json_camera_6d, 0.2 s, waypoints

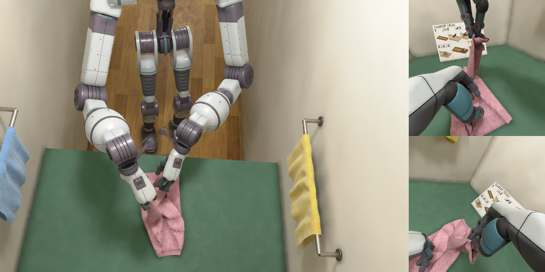R -211 226 1380, -11 46 88, 50 79 -35, 0, tips 21 43 152, 35 55 153, 6 57 153. L -190 173 1585, -53 40 74, -4 -89 45, 30, tips 21 -33 153, 30 -83 154, 6 -84 155. Base. Camera 2385, 11 -45 -88
{"right": {"position": [-0.211, 0.226, 1.380], "rotation": [0.862, -0.401, 0.311, 0.496, 0.794, -0.351], "gripper": 0.000, "thumb": [0.021, 0.043, 0.152], "index": [0.035, 0.055, 0.153], "middle": [0.006, 0.057, 0.153]}, "left": {"position": [-0.190, 0.173, 1.585], "rotation": [-0.845, -0.213, -0.491, -0.039, -0.890, 0.454], "gripper": 0.030, "thumb": [0.021, -0.033, 0.153], "index": [0.030, -0.083, 0.154], "middle": [0.006, -0.084, 0.155]}, "base": [0.000, 0.000, 0.000]}

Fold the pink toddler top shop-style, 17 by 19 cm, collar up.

{"right": {"position": [-0.246, 0.229, 1.382], "rotation": [0.853, -0.415, 0.317, 0.511, 0.787, -0.346], "gripper": 0.000, "thumb": [0.024, 0.065, 0.145], "index": [0.028, 0.044, 0.147], "middle": [0.007, 0.052, 0.150]}, "left": {"position": [-0.204, 0.173, 1.589], "rotation": [-0.873, -0.146, -0.466, -0.091, -0.889, 0.449], "gripper": 0.030, "thumb": [0.021, -0.032, 0.153], "index": [0.030, -0.083, 0.154], "middle": [0.006, -0.083, 0.155]}, "base": [0.000, 0.000, 0.000]}
